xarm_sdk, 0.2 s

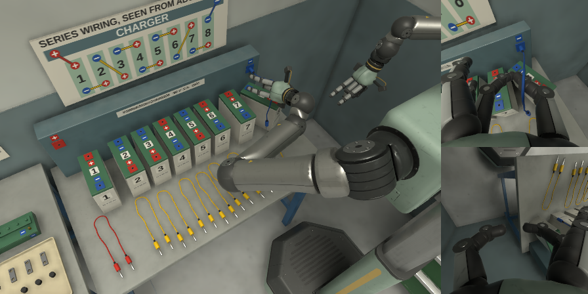R 427 -230 985, 1 33 -94, -1 94 33, 26, tips 0 -23 129, 23 103 129, 0 21 131, -23 103 129. L 607 52 1047, 89 -13 -44, -28 -92 -28, 0, tips 0 6 145, 23 -77 145, 0 -5 148, -23 -77 145. Base. Camera -62 697 1918, 48 -31 -82, -52 -86 2
right.set_servo_cartesian([426.7, -229.9, 985.3, 160.8, 0.8, -179.9])
right.set_gripper_position(175)
right.move_thumb(0.0, -22.7, 128.6)
right.move_index(23.0, 102.7, 129.1)
right.move_middle(0.0, 21.0, 130.7)
right.move_ring(-23.0, 102.9, 128.8)
left.set_servo_cartesian([606.9, 52.3, 1047.3, -147.0, -58.6, -45.8])
left.set_gripper_position(0)
left.move_thumb(0.0, 5.8, 145.1)
left.move_index(23.0, -77.5, 144.9)
left.move_middle(0.0, -4.8, 148.0)
left.move_ring(-23.0, -77.4, 145.2)
base.move(0.0, 0.0, 0.0)

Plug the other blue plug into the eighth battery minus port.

right.set_servo_cartesian([441.3, -219.7, 982.3, 156.2, 4.2, -175.4])
right.set_gripper_position(199)
right.move_thumb(0.0, -24.7, 128.6)
right.move_index(23.0, 102.2, 129.4)
right.move_middle(0.0, 23.0, 130.7)
right.move_ring(-23.0, 102.8, 128.9)
left.set_servo_cartesian([605.1, 52.2, 1068.2, -147.0, -58.7, -45.8])
left.move_thumb(0.0, -17.4, 131.5)
left.move_index(23.0, -77.8, 144.8)
left.move_middle(0.0, 32.5, 122.3)
left.move_ring(-23.0, -78.2, 144.4)
